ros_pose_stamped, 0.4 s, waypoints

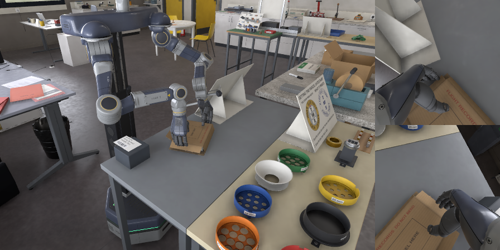R 447 -70 80, -10 50 -86, 36 -79 -50, 58, tips 15 9 124, 21 85 125, 4 78 125, -12 85 121, -28 88 110. L 424 162 42, 15 -37 -92, 8 -92 38, 72, tips 15 0 125, 21 -81 127, 4 -93 125, -13 -94 122, -28 -95 107. Base. Camera 1012 -898 730, -48 72 -50, 83 56 1
right_pose: {position: {x: 0.4466, y: -0.0701, z: 0.0802}, orientation: {x: -0.945, y: -0.193, z: 0.000, w: 0.263}}
right_gripper: {position: 0.0582}
right_thumb: {thumb_x: 0.0150, thumb_y: 0.0086, thumb_z: 0.1243}
right_index: {index_x: 0.0211, index_y: 0.0854, index_z: 0.1252}
right_middle: {middle_x: 0.0044, middle_y: 0.0782, middle_z: 0.1249}
right_ring: {ring_x: -0.0123, ring_y: 0.0848, ring_z: 0.1215}
right_little: {little_x: -0.0276, little_y: 0.0877, little_z: 0.1096}
left_pose: {position: {x: 0.4241, y: 0.1619, z: 0.0424}, orientation: {x: 0.978, y: 0.053, z: 0.065, w: 0.192}}
left_gripper: {position: 0.0720}
left_thumb: {thumb_x: 0.0151, thumb_y: -0.0001, thumb_z: 0.1246}
left_index: {index_x: 0.0210, index_y: -0.0810, index_z: 0.1266}
left_middle: {middle_x: 0.0039, middle_y: -0.0932, middle_z: 0.1251}
left_ring: {ring_x: -0.0127, ring_y: -0.0936, ring_z: 0.1217}
left_little: {little_x: -0.0277, little_y: -0.0948, little_z: 0.1070}
base: {forward: 0.0000, left: 0.0000, turn_left: 0.000}

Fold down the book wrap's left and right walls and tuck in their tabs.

right_pose: {position: {x: 0.4946, y: -0.0409, z: 0.0672}, orientation: {x: -0.926, y: -0.275, z: 0.023, w: 0.257}}
right_gripper: {position: 0.0613}
right_thumb: {thumb_x: 0.0150, thumb_y: 0.0085, thumb_z: 0.1243}
right_index: {index_x: 0.0210, index_y: 0.0849, index_z: 0.1250}
right_middle: {middle_x: 0.0043, middle_y: 0.0847, middle_z: 0.1253}
right_ring: {ring_x: -0.0123, ring_y: 0.0859, ring_z: 0.1215}
right_little: {little_x: -0.0275, little_y: 0.0877, little_z: 0.1096}
left_pose: {position: {x: 0.4250, y: 0.1613, z: 0.0407}, orientation: {x: 0.977, y: 0.052, z: 0.063, w: 0.196}}
left_gripper: {position: 0.0769}
left_thumb: {thumb_x: 0.0152, thumb_y: -0.0007, thumb_z: 0.1246}
left_index: {index_x: 0.0202, index_y: -0.0918, index_z: 0.1254}
left_middle: {middle_x: 0.0047, middle_y: -0.0939, middle_z: 0.1251}
left_ring: {ring_x: -0.0127, ring_y: -0.0935, ring_z: 0.1217}
left_little: {little_x: -0.0275, little_y: -0.0943, little_z: 0.1073}
base: {forward: 0.0000, left: -0.0001, turn_left: 0.000}
